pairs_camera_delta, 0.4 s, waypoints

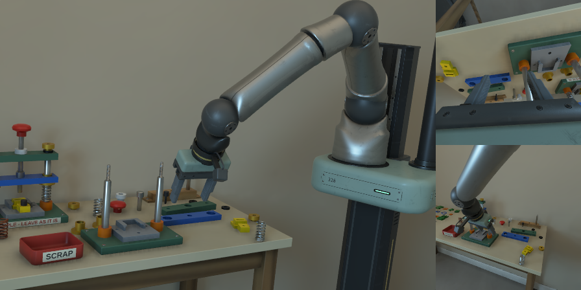R -63 113 1404, -30 76 58, -88 1 -47, 66. Base. Camera 1304, 9 -98 -19

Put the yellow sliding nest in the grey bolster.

position x=+57 y=-5 z=+62 rotation rx=-1.4 ry=+5.1 rz=+0.4
